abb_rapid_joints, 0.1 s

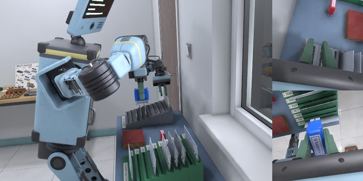R joints 125 65 -86 131 112 -100 -111, 321 -269 370, 0 1 -100, -1 -100 -1, 26. L joints 74 59 -65 89 -63 70 -73, 493 265 201, 1 -71 -71, -100 1 -3, 18. Torso joints 489. Base. Camera 260 -1280 681, 4 96 -27, 99 -6 -8
T_ROB_R: MoveAbsJ [125.0,64.9,-86.5,131.2,111.5,-99.9,-110.9], vmax, fine, tool0;
T_ROB_R: g_MoveTo 26.2;
T_ROB_L: MoveAbsJ [74.3,58.9,-64.6,88.6,-63.0,70.0,-73.1], vmax, fine, tool0;
T_ROB_L: g_MoveTo 18.3;
Set_torso [488.5];
Set_base [0.0,0.0,0.0];

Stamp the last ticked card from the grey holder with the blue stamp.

T_ROB_R: g_MoveTo 0.2;
T_ROB_L: MoveAbsJ [74.7,60.0,-62.9,80.2,-60.5,76.3,-80.4], vmax, fine, tool0;
